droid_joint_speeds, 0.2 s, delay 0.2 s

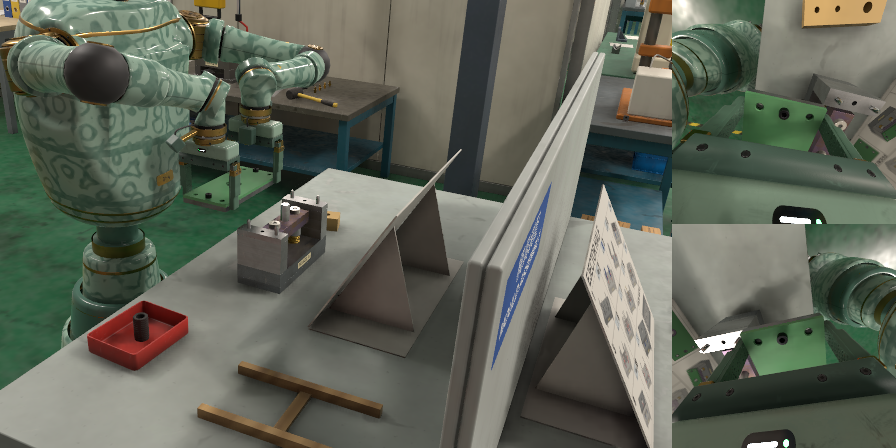R joints 107 33 -110 128 114 -87 30, 343 -111 174, 0 0 -100, -100 1 0, 100. L joints 85 27 -87 122 119 -114 42, 346 67 175, -1 0 -100, 100 -1 -1, 100. Torso joints 364. Base. Camera 1040 -1167 687, -34 85 -41, 92 39 5

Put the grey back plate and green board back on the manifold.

[-0.03, -0.13, 0.07, -0.60, 0.20, -0.11, -0.42, 0.27, 0.00, -0.05, 0.13, -0.54, 0.08, -0.16, -0.43, 0.27, 0.003, 0.000, 0.000, 0.00]
